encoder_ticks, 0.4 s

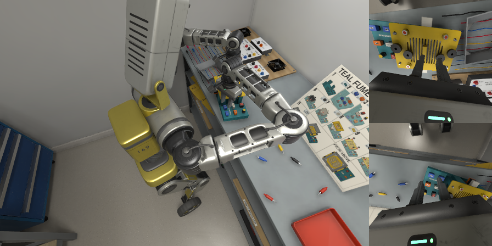R joints 98 21 -87 110 99 -93 81, 355 -22 997, 0 0 -100, -14 99 0, 32. L joints 92 30 -85 88 92 -96 27, 487 121 981, 0 0 -100, 51 86 0, 29. Torso joints 391. Base. Camera -20 -414 1640, 20 52 -83, 86 -49 -10
3164,2283,1061,3296,3175,987,2971,32,3099,2387,1081,3044,3090,953,2359,29,391,0,0,2048

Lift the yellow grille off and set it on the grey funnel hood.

3174,2283,1052,3294,3182,994,3283,32,3099,2371,1084,3064,3092,950,2471,29,391,0,0,2048
